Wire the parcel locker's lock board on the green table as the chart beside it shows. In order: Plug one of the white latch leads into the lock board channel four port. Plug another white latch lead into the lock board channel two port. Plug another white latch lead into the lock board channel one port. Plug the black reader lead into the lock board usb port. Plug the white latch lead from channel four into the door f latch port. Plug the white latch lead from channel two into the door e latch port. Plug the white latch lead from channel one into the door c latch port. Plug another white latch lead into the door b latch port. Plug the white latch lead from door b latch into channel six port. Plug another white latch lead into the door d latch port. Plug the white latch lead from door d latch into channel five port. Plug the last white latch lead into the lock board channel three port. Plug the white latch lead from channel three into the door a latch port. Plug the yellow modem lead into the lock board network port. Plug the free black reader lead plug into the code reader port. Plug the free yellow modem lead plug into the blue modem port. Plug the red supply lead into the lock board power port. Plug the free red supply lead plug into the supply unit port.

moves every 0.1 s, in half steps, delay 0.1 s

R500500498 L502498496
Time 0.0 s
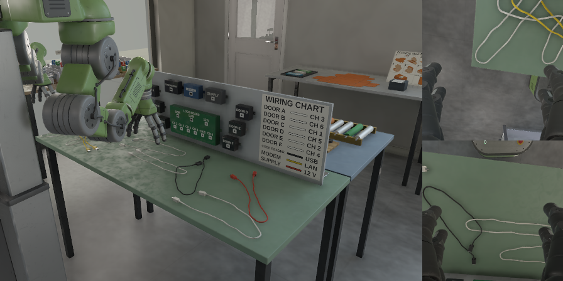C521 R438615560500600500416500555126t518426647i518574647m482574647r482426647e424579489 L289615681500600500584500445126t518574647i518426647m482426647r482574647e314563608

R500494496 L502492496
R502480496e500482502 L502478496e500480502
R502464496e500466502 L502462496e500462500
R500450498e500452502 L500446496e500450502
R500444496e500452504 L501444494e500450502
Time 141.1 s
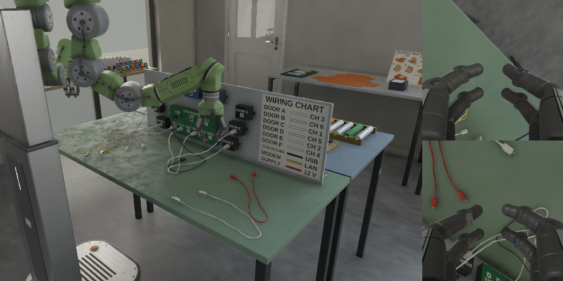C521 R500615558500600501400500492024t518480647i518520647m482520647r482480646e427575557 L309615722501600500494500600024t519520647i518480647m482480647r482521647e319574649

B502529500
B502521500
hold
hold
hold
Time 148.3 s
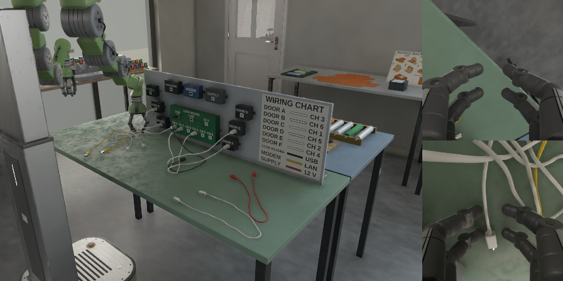C521 R403657691502599486402500481024t518480647i518520647m482520647r482480646e396560631 L302615729501600500494500600024t519520647i518480647m482480647r482521647e312575656

R506498501t500505500i500495500m500495500r500505500
R504498502t500505500m500495500
Rt500505500i500495500m500495500r500505500
Rt500505500i500495500m500495500r500505500
Rt500505500i500495500m500495500r500505500
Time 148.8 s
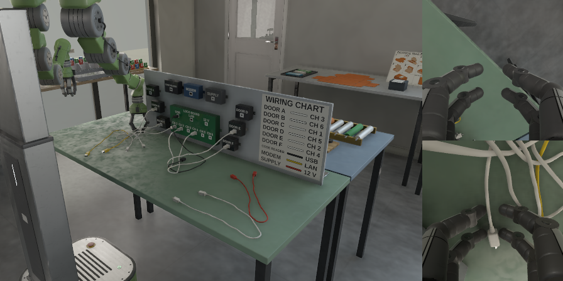C521 R404657693502599486402500481012t518486647i518515647m482515647r482485647e397558633 L302615729501600500494500600024t519520647i518480647m482480647r482521647e312575656

Rt500505500i500495500m500499500r500501500
Rt500505500i500495500
Rt500505500i500495500m500500499r500500499
Rt500506500i500495500
Rt500506500i500494500
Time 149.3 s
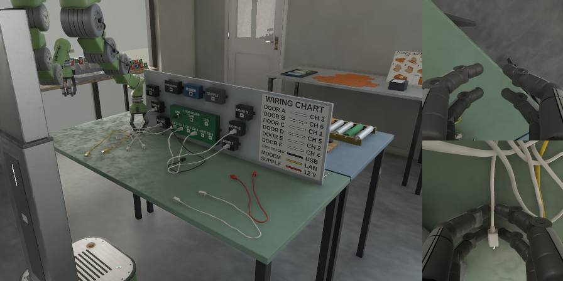C521 R404657692502599486402500481001t518492647i518509647m482514647r482486647e397559633 L302615729501600500494500600024t519520647i518480647m482480647r482521647e312575656

R500498496t500507499i500493499
Rt500504498i500495498m500498500r500501500
Rt500518490i500477487m500479491r500520491
Rt500530481i500461473m500463478r500537479
Rt500537473i500452459m500454465r500546466
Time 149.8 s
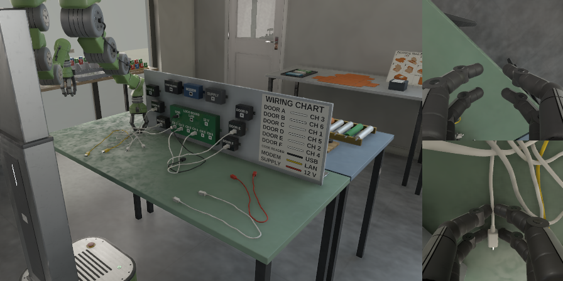C521 R404657692502599486402500481000t518495647i518508647m482512646r482487646e397558633 L302615729501600500494500600024t519520647i518480647m482480647r482521647e312575656

Ri500453461m500455466
Rt501534475r500544467
hold
R500494496
R499486494502500500500
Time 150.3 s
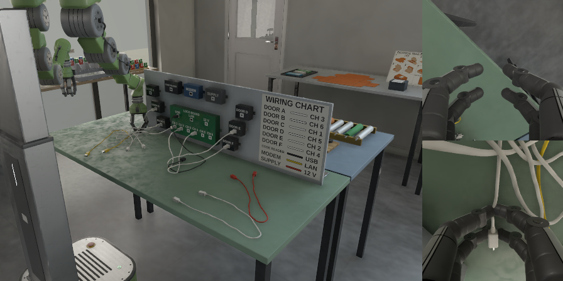C521 R404657693503599486402500481000t517497646i518507647m482512646r482489645e397558633 L302615729501600500494500600024t519520647i518480647m482480647r482521647e312575656

R497472492504500500500
R495456486506500501500
R493436485508500501500
R490418481510502501500
R490404475510506501500
